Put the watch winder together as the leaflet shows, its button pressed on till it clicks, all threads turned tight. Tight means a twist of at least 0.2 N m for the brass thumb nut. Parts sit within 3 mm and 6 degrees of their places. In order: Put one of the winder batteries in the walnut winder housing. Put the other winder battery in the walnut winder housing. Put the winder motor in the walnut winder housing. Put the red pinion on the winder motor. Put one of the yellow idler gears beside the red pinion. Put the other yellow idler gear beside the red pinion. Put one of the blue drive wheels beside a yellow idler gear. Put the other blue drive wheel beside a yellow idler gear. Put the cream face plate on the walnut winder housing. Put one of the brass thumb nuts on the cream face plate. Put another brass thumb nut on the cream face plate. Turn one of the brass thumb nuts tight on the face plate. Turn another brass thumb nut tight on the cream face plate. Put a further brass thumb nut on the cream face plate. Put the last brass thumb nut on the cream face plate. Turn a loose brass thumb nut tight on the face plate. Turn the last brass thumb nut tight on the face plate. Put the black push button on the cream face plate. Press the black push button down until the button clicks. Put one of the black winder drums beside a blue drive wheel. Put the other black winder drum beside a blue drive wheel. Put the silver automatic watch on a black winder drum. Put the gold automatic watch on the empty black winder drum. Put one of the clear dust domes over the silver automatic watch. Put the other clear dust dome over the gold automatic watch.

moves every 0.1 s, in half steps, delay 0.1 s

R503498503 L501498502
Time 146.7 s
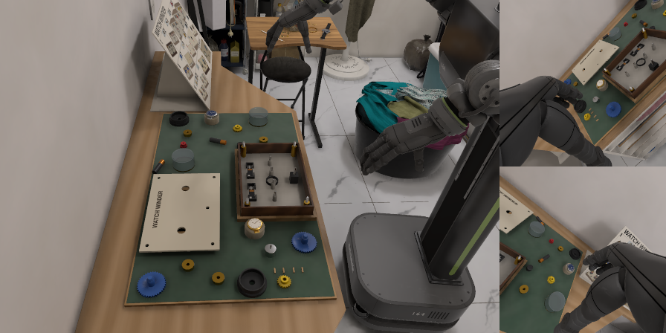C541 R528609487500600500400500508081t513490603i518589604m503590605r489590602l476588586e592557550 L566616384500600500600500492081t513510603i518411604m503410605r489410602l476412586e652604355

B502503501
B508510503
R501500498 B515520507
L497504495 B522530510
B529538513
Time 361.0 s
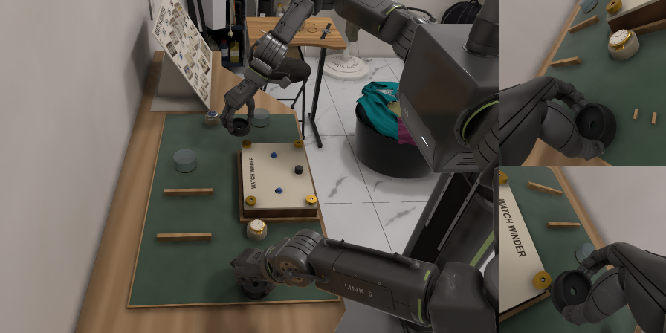C541 R501653463499600500418499443048t512509605i520569606m505570605r491535549l482535544e557587539 L505672360500600500579500439048t513493605i520432605m505433605r492465548l482465543e580597306

R608508423499480498500
R594514433499482498500
R573520448498486499500
R547520466500490500500
R526514482500494500500
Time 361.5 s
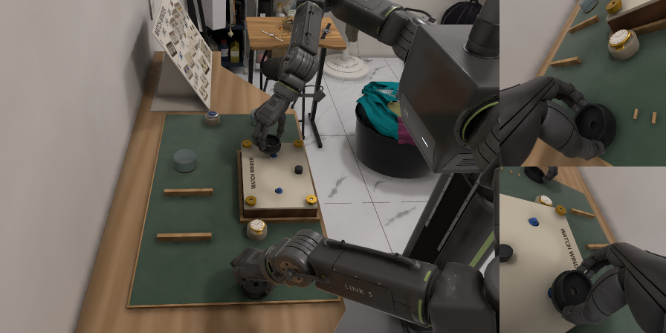C541 R518656450499600500425500434048t512509605i520569606m505570605r491535549l482535544e553589536 L505672359500600500579500439048t513493605i520432605m505433605r492465548l482465543e580598306

hold
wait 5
R501500502
hold
R501500502
hold
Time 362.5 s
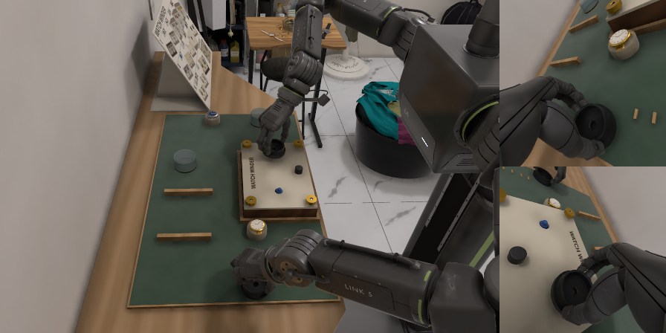C541 R519657449499600500426500433048t512509605i520569606m505570605r491535549l482535544e552589535 L505672360500600500579500439048t513493605i520432605m505433605r492465548l482465543e580598306

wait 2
R504500501
R504504499
R504506499
R504508501
R502508501
R502510501
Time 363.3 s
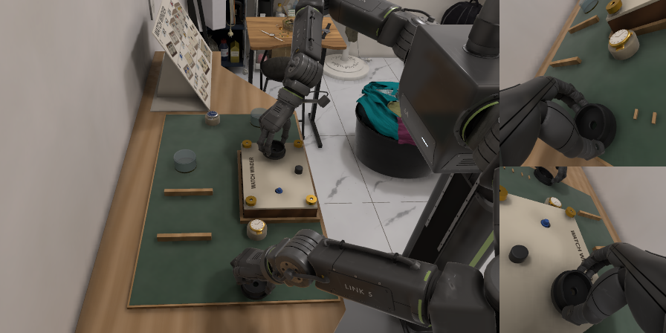C541 R520658449499600500426500433048t512509605i520569606m505570605r491535549l482535544e552590535 L505672359500600500579500439048t513493605i520432605m505433605r492465548l482465543e580598306

R502510501
R502508501
R501508502
R501506502
hold
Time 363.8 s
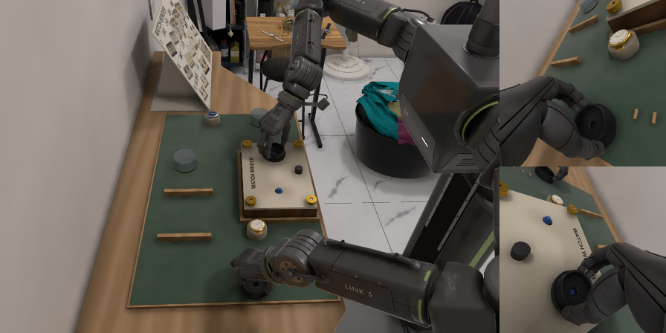C541 R520660449499600500426500433048t512509605i520569606m505570605r491535549l482535544e552591535 L505672360500600500579500439048t513493605i520432605m505433605r492465548l482465543e580598306

R502502501
hold
hold
hold
Rt500504500i500498500m500498500 L502482501
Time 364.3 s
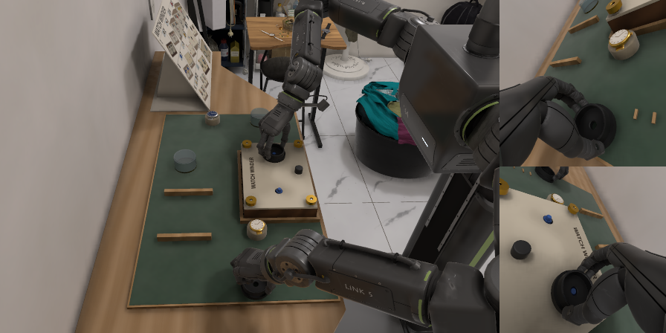C541 R520661449499600500426500433048t512509605i520569606m505570605r491535549l482535544e552592535 L505672359500600500579500439048t513493605i520432605m505433605r492465548l482465543e580598306

R502498501t501500500i500500501m500499500 L503460505
Rt500499500i500501500m500501500 L506434516500496500500
R501494502t500498500i500502500m500502500 L510418532500494500500e509472496
R501480504t500498500i500503499m500503500 L518418561500492500500e492468506
R495468511500502500500t500497500i500503500m500503500 L524430588500492500500e475468514
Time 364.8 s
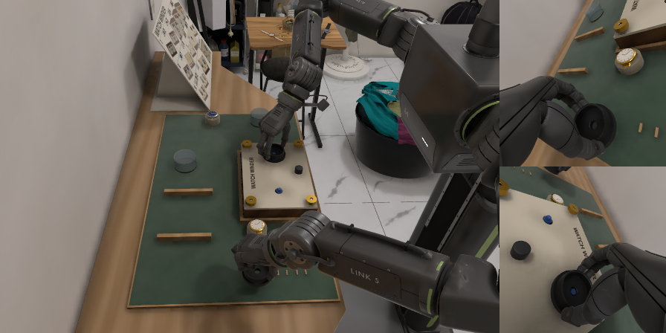C541 R520660449500600500426500433052t512507605i520571606m505572605r491535549l482535544e552591535 L507660364500600500581500441048t513493605i520432605m505433605r492465548l482465543e581594306

R473466536500506500500t500496500i500504500m500503500r500500502l500500501 L529452608500492500500e458474521
R450472565500512500500t500497500r500499504 L532470620500490500500e441480533
R429482588500516500500m500502500r500500503l501498503e545486538 L533484624500490500500e428484542
R421488600500518500500m500501500r500500503l501498503e544492536 L534494626500490500500e419490551
R415494607500518500500l500499502e537498529 L534498628502492501500e413494562
